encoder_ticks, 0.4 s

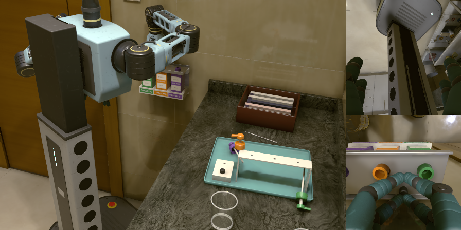R joints 91 -6 -87 72 -94 90 139, 450 121 958, 8 4 -100, -48 88 0, 0, tips 19 -5 131, 19 7 131, -19 6 131, -19 -6 131. L joints -41 40 10 137 -112 106 -31, 155 229 790, -41 -39 -82, 54 -83 13, 112, tips 19 66 131, 19 -66 131, -19 -66 131, -19 66 131. Torso joints 668. Base. Camera -650 -1152 1644, 59 63 -51, 73 -68 1
3079,1980,1063,2865,975,3074,3631,0,19,-5,131,19,7,131,-19,6,131,-19,-6,131,1587,2498,2158,3611,777,3251,1691,112,19,66,131,19,-66,131,-19,-66,131,-19,66,131,668,0,0,2048

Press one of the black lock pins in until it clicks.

3072,1979,1056,2861,970,3066,3630,0,19,-2,129,19,2,129,-19,1,129,-19,-1,129,1589,2498,2157,3610,778,3252,1692,112,19,66,131,19,-66,131,-19,-66,131,-19,66,131,668,0,0,2048
